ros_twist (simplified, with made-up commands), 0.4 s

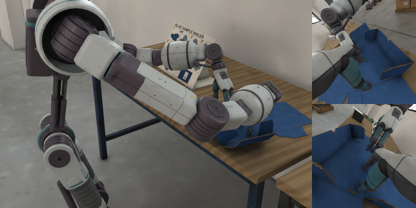R 730 -68 823, 0 1 -100, -3 100 1, 37, tips 22 19 153, 21 97 155, 8 54 93. L 692 83 872, 1 -1 -100, -12 99 -1, 83, tips 21 -6 153, 30 -110 154, 6 -110 154. Base. Camera -107 -1374 1741, 27 84 -47, 95 -31 -2

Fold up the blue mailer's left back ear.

right_twist: {linear: {x: 0.000, y: 0.000, z: 0.000}, angular: {x: 0.00, y: 0.00, z: 0.00}}
right_gripper: {position: 0.034}
right_thumb: {thumb_x: 0.000, thumb_y: 0.000, thumb_z: 0.000}
right_index: {index_x: 0.000, index_y: 0.000, index_z: 0.000}
right_middle: {middle_x: 0.000, middle_y: 0.000, middle_z: 0.000}
left_twist: {linear: {x: 0.065, y: 0.169, z: 0.087}, angular: {x: -0.04, y: -0.01, z: -0.19}}
left_gripper: {position: 0.083}
left_thumb: {thumb_x: 0.000, thumb_y: 0.000, thumb_z: 0.000}
left_index: {index_x: 0.000, index_y: 0.000, index_z: 0.000}
left_middle: {middle_x: 0.000, middle_y: 0.000, middle_z: 0.000}
cmd_vel: {linear: {x: 0.000, y: 0.000}, angular: {z: 0.000}}
